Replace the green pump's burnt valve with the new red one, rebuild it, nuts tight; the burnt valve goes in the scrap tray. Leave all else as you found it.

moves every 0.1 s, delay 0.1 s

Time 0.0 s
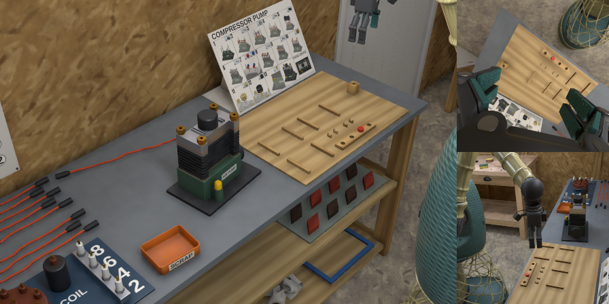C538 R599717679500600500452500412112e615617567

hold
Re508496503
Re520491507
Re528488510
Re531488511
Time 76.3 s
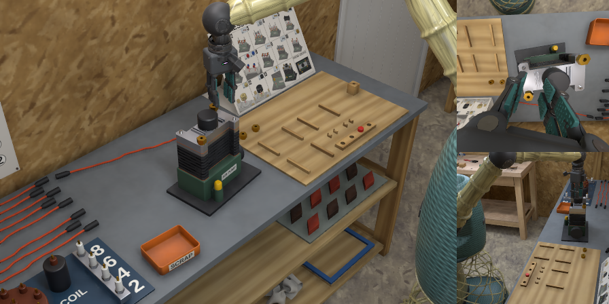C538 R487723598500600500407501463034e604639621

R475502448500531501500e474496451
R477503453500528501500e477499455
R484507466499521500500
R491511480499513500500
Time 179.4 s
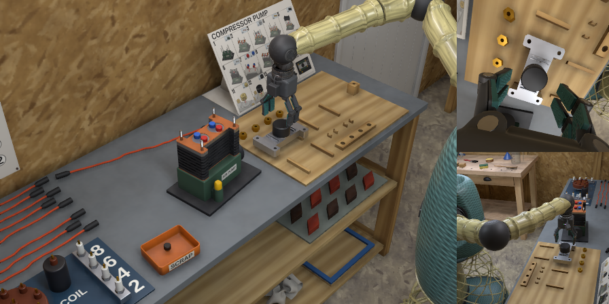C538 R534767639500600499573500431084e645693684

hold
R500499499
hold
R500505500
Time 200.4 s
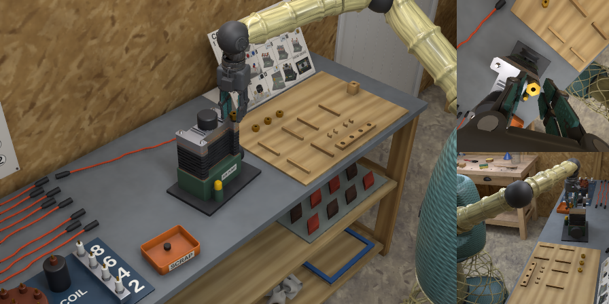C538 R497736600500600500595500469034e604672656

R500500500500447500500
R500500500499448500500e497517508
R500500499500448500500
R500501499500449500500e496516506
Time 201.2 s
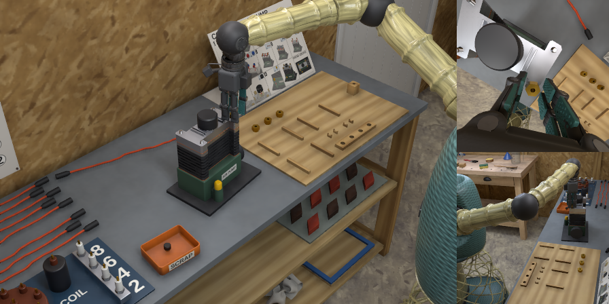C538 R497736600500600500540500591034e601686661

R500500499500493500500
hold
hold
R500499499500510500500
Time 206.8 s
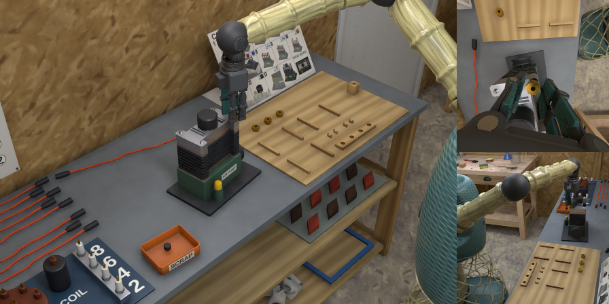C538 R497736600500600500550500414034e605666652

R500500500500448500500
R500501499500448499500e496518509
R500500499500448499500
R500500500500449500500e496518508
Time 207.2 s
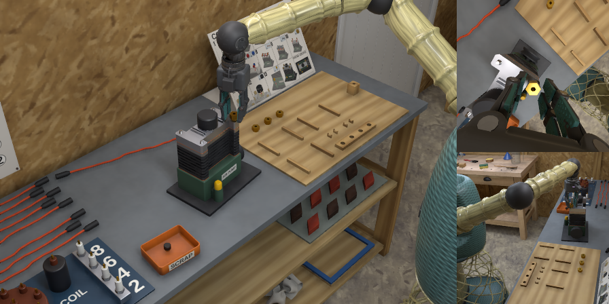C538 R497736600500600500597500476034e604674656

R500500500499449500500
R500500500500449500500e496516507
R500500499500452500500
R500500499500456500500e496513504
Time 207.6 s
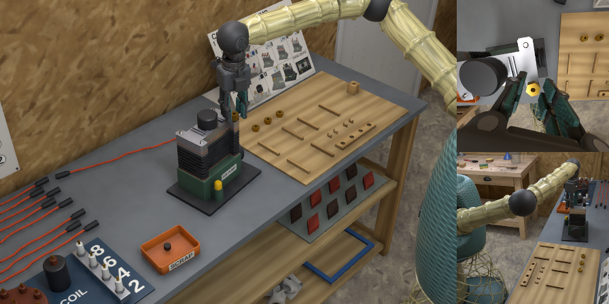C538 R497736600500600500586500551034e602681660

R500500499500464500500
R500500500500473500466
R501500500500484499500
R501500499500494500500
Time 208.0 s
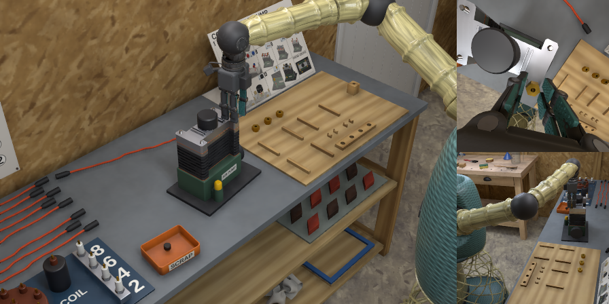C538 R497736600500600500551500586024e601685661

R500500499500499500500
R500500499500501500500e499503501
R499500499500511500500e499501500
R499500499500524500500
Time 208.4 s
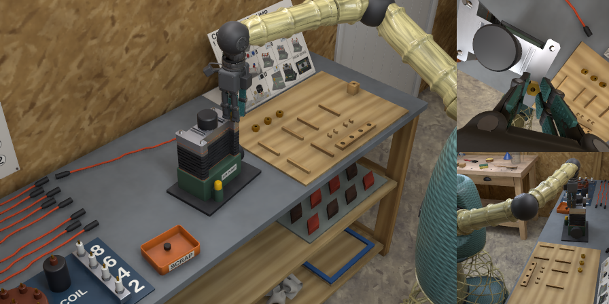C538 R497736600500600500551500586022e601686661

R500500499500537500500e502490496
R500500499500547500500
R500500499500551500500e504485495
R500500499501551500500e503486494
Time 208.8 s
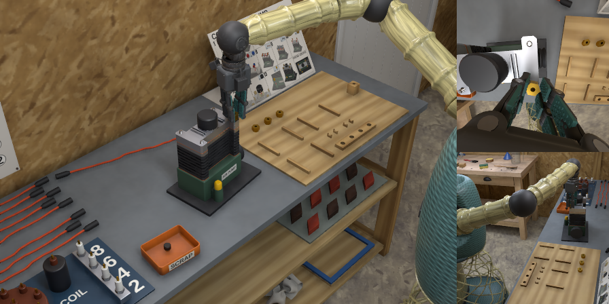C538 R497736600500600499591500542022e602682660

R500499499501551500500
R499499499501552500500e503484492
R499499499501552500500
R500499499500553500500e503482491
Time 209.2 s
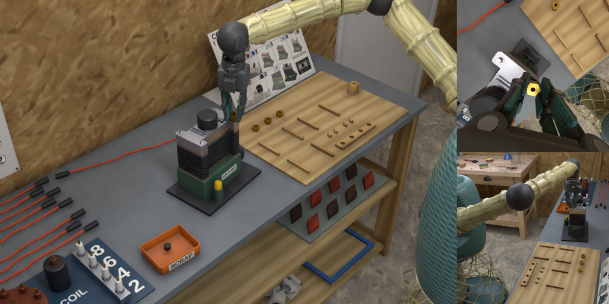C538 R497736600500600500594500465022e604675657

R500499499500554500500
R500499499500554500500e503481489
R499499499500554500500
R499499499501554500500e503481487
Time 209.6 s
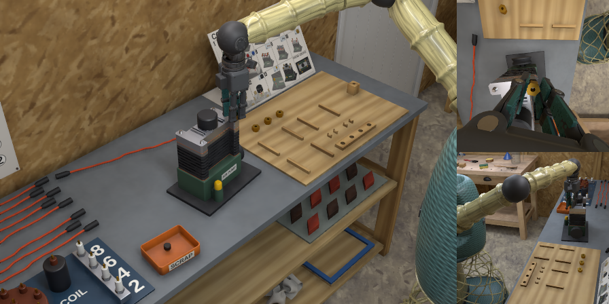C538 R497736600500600499539499408022e605667653

R500499499501554500500
R500499499500553500500e504479484
R500499499501553500500e503479483
R499499499501554500500
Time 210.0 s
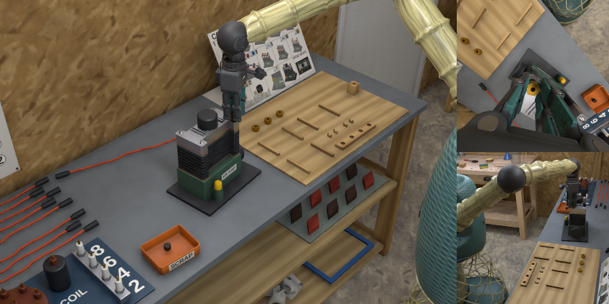C538 R497737600500600499459499409022e607658646

R499499499501554500500e503477478
R499499499501554500500
R499499499501554500500e502477475
R500499499501554500500
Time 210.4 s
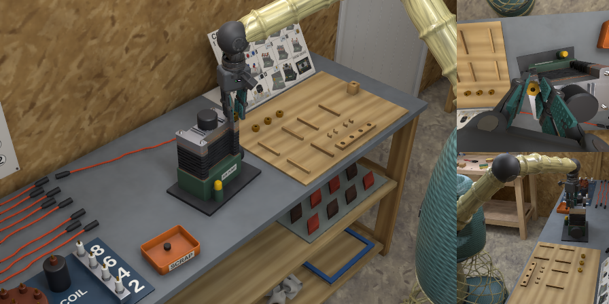C538 R497737600500600499405500469022e608648637

R500499499501554500500e501478471
R499498499501554500500
R499498499500551500500e500480468
R499498499501547500500e499483470
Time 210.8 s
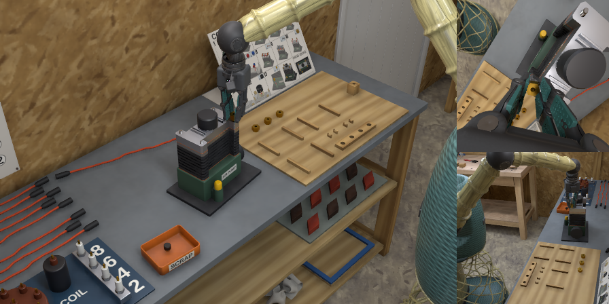C538 R497737600500600499412500548022e608639625

R500498499501539500500
R500498499501530500500
R500498499501519500512e498490477
R499498499500508500500
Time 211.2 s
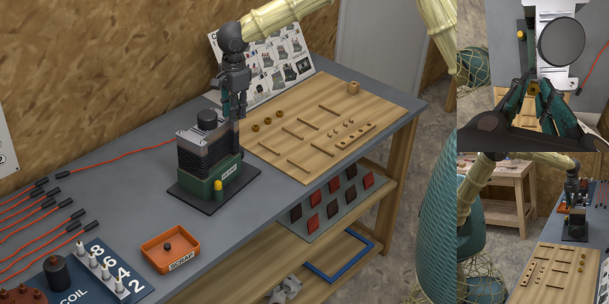C538 R497737600500600500450500586023e607633613

R500499499500502500500
hold
R500500500
hold
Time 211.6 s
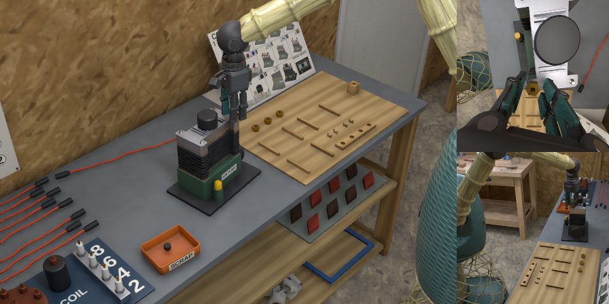C538 R497737600500600500453500588034e607631610

hold
hold
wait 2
R500500500500485500500
R500500500500469500500
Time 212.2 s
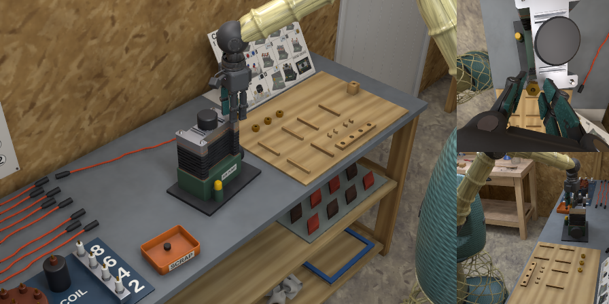C538 R497736600500600500453500588034e607631610

R500500500500457500500e502514530
R500500500500449500500
R500501500500446500500e501521536
R500500499500446500500
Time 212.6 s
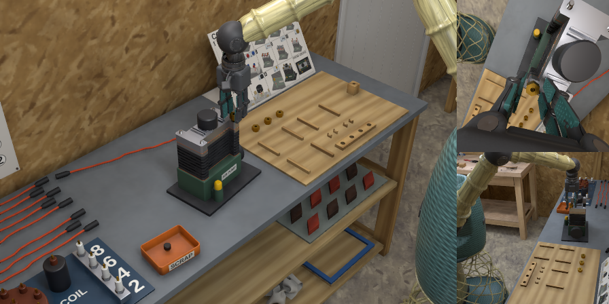C538 R497736600500600500411500545034e608637621

R500500500499445500500e500523532
R500500500500445499500e499525531
R500501500500445499500
R500500499500445500500e498523524
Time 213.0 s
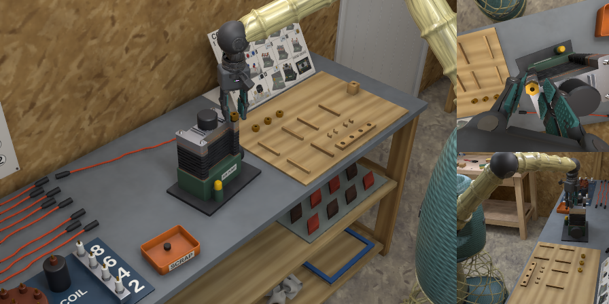C538 R497736600500600500407500463034e608647635

R500499499500445500500
R501500500500445500500e497523521
R500501500500445499500
R500501500500446499500e496523517
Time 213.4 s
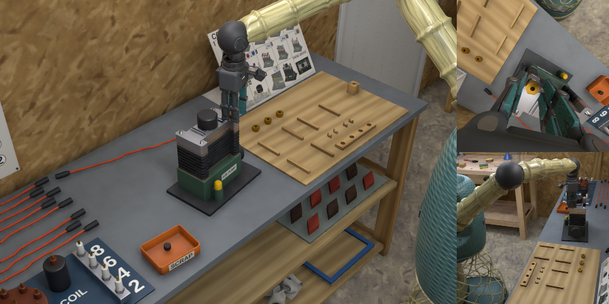C538 R497736600499600500466500406034e607656645

R500500499500447500500
R500500500499447500500e496521514
R500500499500447499500
R499501500500448500500e496520512
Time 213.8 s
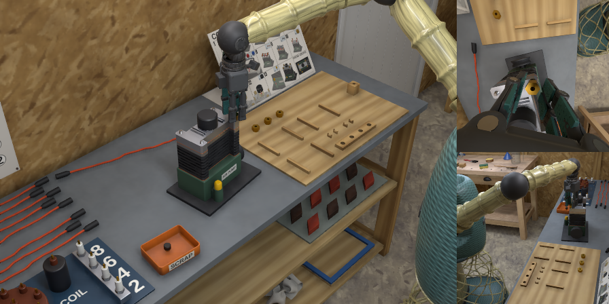C538 R497736600500600500545500411034e605666652

R500500499500448500500
R501500500500448500500e496519510
R500500499500447500500
R500501500500447499500e496518508
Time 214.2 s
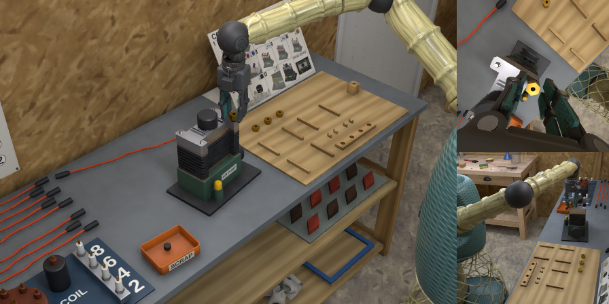C538 R497736600500600500596500470034e604674656

R500500500500448499500
R500500500500448500500e497516507
R500500499500450500500
R500500499500453500500e496514505
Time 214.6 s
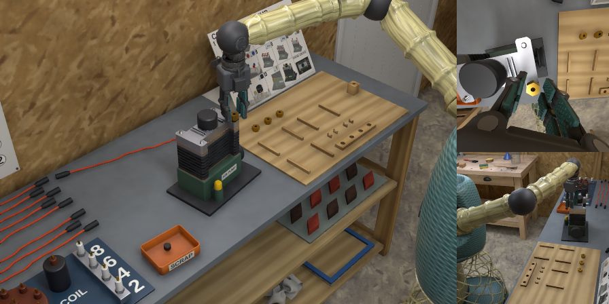C538 R497736600500600500588500548034e602681660

R500500499500461500500
R500500500500471500500
R500500500500482499466e498507502
R500500499500492499500
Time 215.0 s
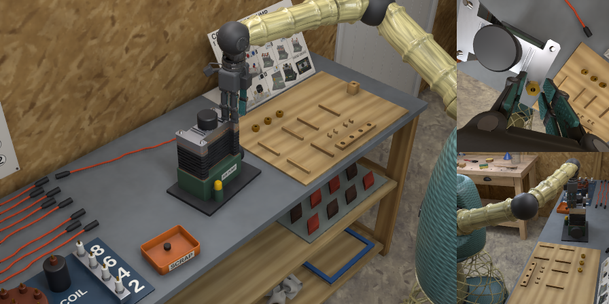C538 R497736600500600500545500589034e601685661

hold
hold
hold
hold
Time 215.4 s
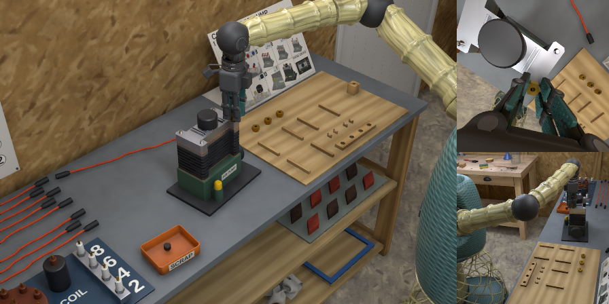C538 R497736600500600500539500592022e601687661

R500499499500508501500
R500499499500522501500
R500499499500536500500e503491497
R500499499500546500500
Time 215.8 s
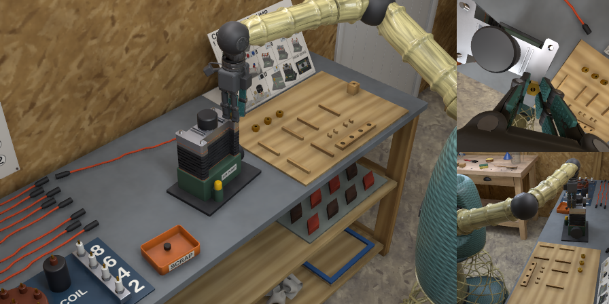C538 R497736600500600500559500581022e601685661

R500499499500551500500e503486495
R500499499500552500500
R500499499500552500500e503485493
R500499499501552500500
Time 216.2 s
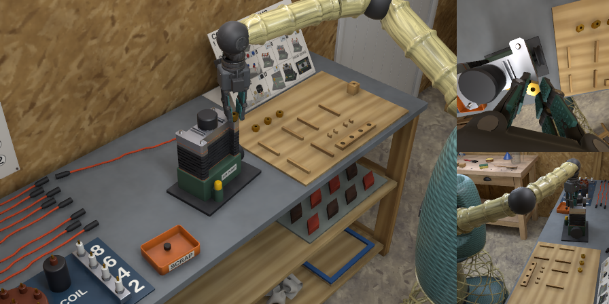C538 R497736600500600500598500517022e603679659

R499499499501552500500e503484492
R499499499501553500500
R500499499500553500500e504483491
R500499499501552500500
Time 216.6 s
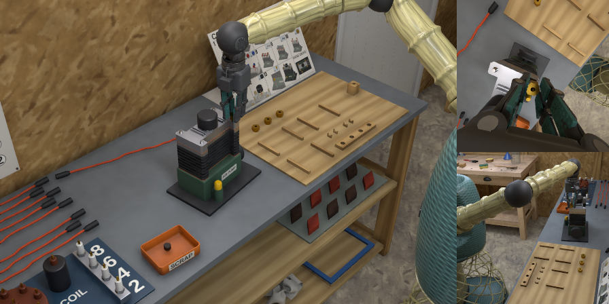C538 R497736600500600500581500441022e604672655

R500499499501552500500e503482489
R500499499501552500500
R499499499501553501500e504480487
R499499499501554500500
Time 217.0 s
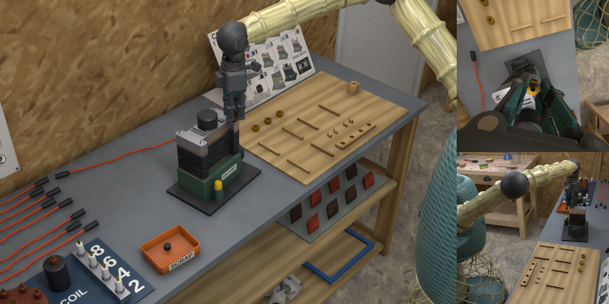C538 R497737600500600500514499401022e606664651

R499499499500554500500e503478483
R499499499501554500500e504478482
R500499499501555500500
R500499499501555500500e503477477
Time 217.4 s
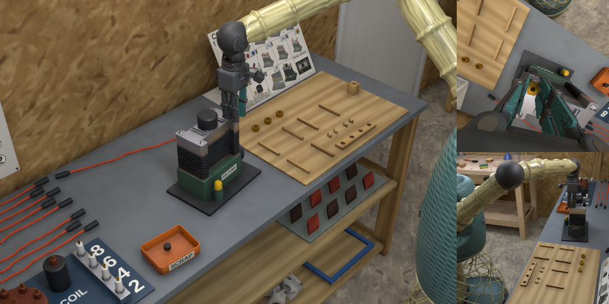C538 R497737600500600499437500423022e607655643

R499499499501555500500
R499499499501555500500e501477473
R499498499501555500500
R499498499501555500500e501477469
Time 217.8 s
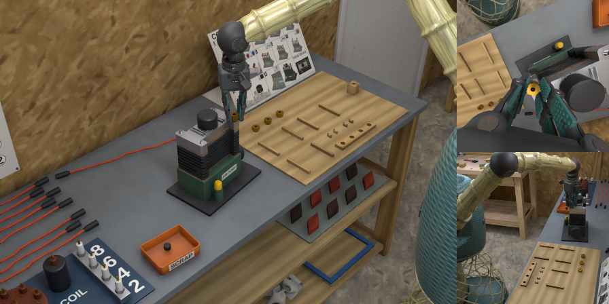C538 R497737600500600500400500496022e608645633

R500498499501554500500
R500498499501550500500e500481467
R500498499501545500500
R499498499501535500500e498487475
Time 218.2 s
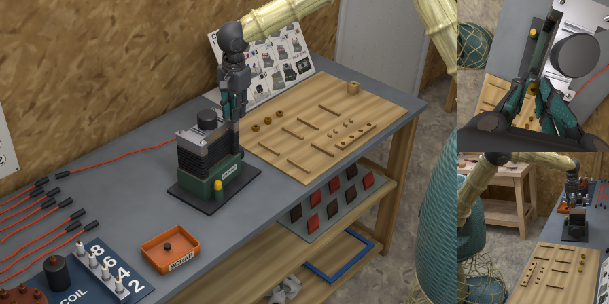C538 R497737600500600500427500568022e608636619

R499498499501525500512
R499498499500514500500
R500498499
hold
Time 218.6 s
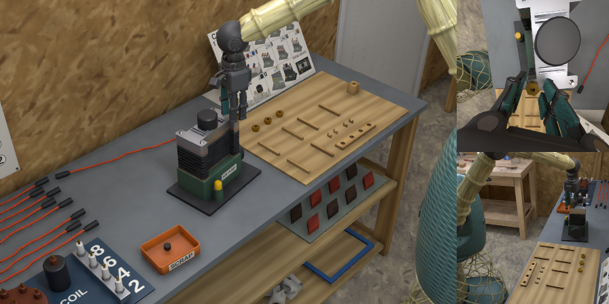C538 R497736600500600500452500588034e607632611

hold
hold
R500500499500486500500
R500500500500470500500e502510521
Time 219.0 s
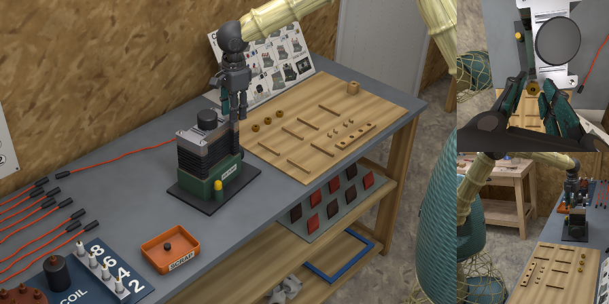C538 R497736600500600500450500586034e607632611

R500500501500458500500e502516531
R500500501500450500500
R500500500500447500500e501520534
R500501499500446500500
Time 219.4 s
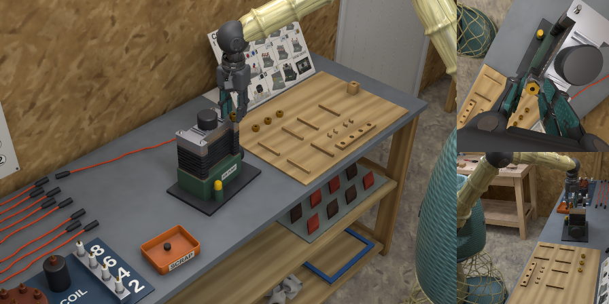C538 R497736600500600500407500536034e608637622

R500501500500446500500e499523531
R500500500500446500500
R500500500500447499500e498524526
R500500499500447499500
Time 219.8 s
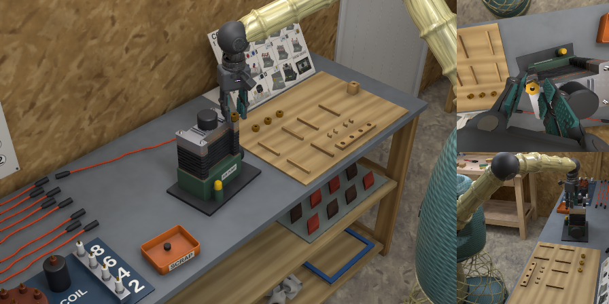C538 R497736600499600500410500456034e608647636

R500501500499446500500e497523522
R500500500499446500500e497523521
R500500500500446500500e496523519
R500500499500446500500
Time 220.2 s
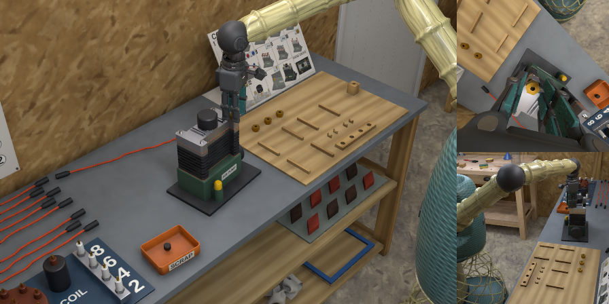C538 R497736600500600500471500404034e607657646

R500501499500446500500e496521514
R500500499500446500500e496522514
R500501500500447500500
R500500500500447500500e496519511
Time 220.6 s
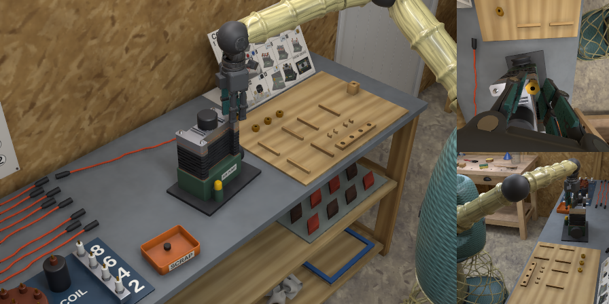C538 R497736600500600500551500414034e605666652

R500499499500447500500
R500500500500448499500e495518509
R500500500500449500500
R500501500500449500500e496517508
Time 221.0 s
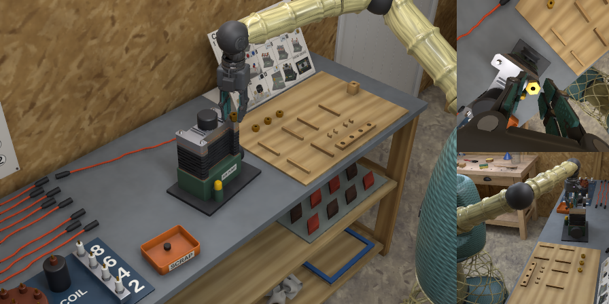C538 R497736600500600500597500477034e604674657

R500500499500449500500
R500500499500449500500e496516506
R500500499500451500500
R500500500500455500500e496514504
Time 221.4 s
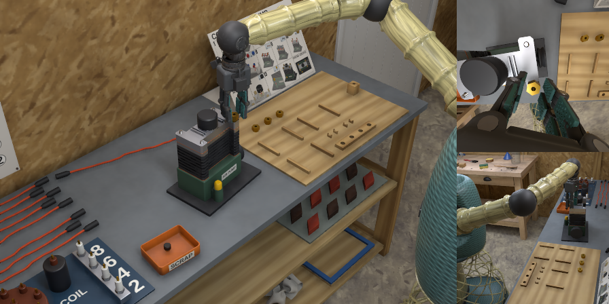C538 R497736600500600500586500552034e602681660

R500500500500465500500
R500500500500477500500
R500500499500486500500
R500500499500492500466e498504501
